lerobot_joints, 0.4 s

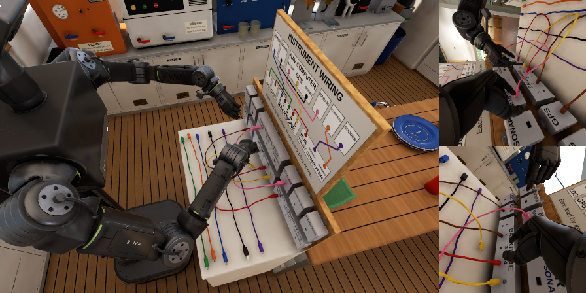R joints 32 13 -40 92 31 -60 -28, 565 10 954, 37 -3 -93, 42 90 13, 11, tips 12 22 104, 13 56 105, 5 37 63, -8 34 56, -18 33 50. L joints 30 48 -35 104 70 -47 -76, 567 186 1013, 70 -1 -72, 1 100 0, 14, tips 13 -20 105, 13 -58 105, 5 -37 63, -8 -34 56, -18 -33 50. Torso joints 830. Base. Camera 353 -406 1661, 13 56 -82, 97 -24 -1
{"right_j1.pos": 31.7, "right_j2.pos": 12.6, "right_j3.pos": -40.3, "right_j4.pos": 92.3, "right_j5.pos": 31.4, "right_j6.pos": -59.7, "right_j7.pos": -28.5, "right_grip.pos": 14, "right_thumb_x.pos": 12.4, "right_thumb_y.pos": 22.3, "right_thumb_z.pos": 104.4, "right_index_x.pos": 13.1, "right_index_y.pos": 55.6, "right_index_z.pos": 105.0, "right_middle_x.pos": 4.9, "right_middle_y.pos": 36.9, "right_middle_z.pos": 62.6, "right_ring_x.pos": -8.4, "right_ring_y.pos": 34.0, "right_ring_z.pos": 55.7, "right_little_x.pos": -18.3, "right_little_y.pos": 32.9, "right_little_z.pos": 50.2, "left_j1.pos": 29.6, "left_j2.pos": 47.5, "left_j3.pos": -34.6, "left_j4.pos": 104.5, "left_j5.pos": 70.2, "left_j6.pos": -47.4, "left_j7.pos": -76.1, "left_grip.pos": 18, "left_thumb_x.pos": 13.1, "left_thumb_y.pos": -20.2, "left_thumb_z.pos": 104.6, "left_index_x.pos": 12.9, "left_index_y.pos": -57.6, "left_index_z.pos": 105.2, "left_middle_x.pos": 4.9, "left_middle_y.pos": -36.5, "left_middle_z.pos": 62.8, "left_ring_x.pos": -8.2, "left_ring_y.pos": -33.8, "left_ring_z.pos": 55.5, "left_little_x.pos": -17.8, "left_little_y.pos": -32.9, "left_little_z.pos": 50.2, "t1.pos": 830.2, "forward.pos": 0.0, "left.pos": 0.0, "turn_left.pos": 0.0}

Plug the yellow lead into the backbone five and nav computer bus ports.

{"right_j1.pos": 34.1, "right_j2.pos": 5.6, "right_j3.pos": -43.9, "right_j4.pos": 71.0, "right_j5.pos": 30.5, "right_j6.pos": -47.7, "right_j7.pos": -20.0, "right_grip.pos": 14, "right_thumb_x.pos": 12.5, "right_thumb_y.pos": 22.1, "right_thumb_z.pos": 104.5, "right_index_x.pos": 12.9, "right_index_y.pos": 56.0, "right_index_z.pos": 105.1, "right_middle_x.pos": 4.8, "right_middle_y.pos": 36.9, "right_middle_z.pos": 62.6, "right_ring_x.pos": -8.4, "right_ring_y.pos": 34.0, "right_ring_z.pos": 55.8, "right_little_x.pos": -18.1, "right_little_y.pos": 33.0, "right_little_z.pos": 50.2, "left_j1.pos": 29.5, "left_j2.pos": 47.9, "left_j3.pos": -34.4, "left_j4.pos": 104.3, "left_j5.pos": 70.7, "left_j6.pos": -47.3, "left_j7.pos": -76.5, "left_grip.pos": 18, "left_thumb_x.pos": 13.1, "left_thumb_y.pos": -20.1, "left_thumb_z.pos": 104.6, "left_index_x.pos": 12.9, "left_index_y.pos": -58.2, "left_index_z.pos": 105.8, "left_middle_x.pos": 4.8, "left_middle_y.pos": -36.5, "left_middle_z.pos": 62.8, "left_ring_x.pos": -8.3, "left_ring_y.pos": -33.9, "left_ring_z.pos": 55.1, "left_little_x.pos": -17.5, "left_little_y.pos": -33.0, "left_little_z.pos": 50.4, "t1.pos": 830.4, "forward.pos": 0.0, "left.pos": 0.0, "turn_left.pos": 0.0}
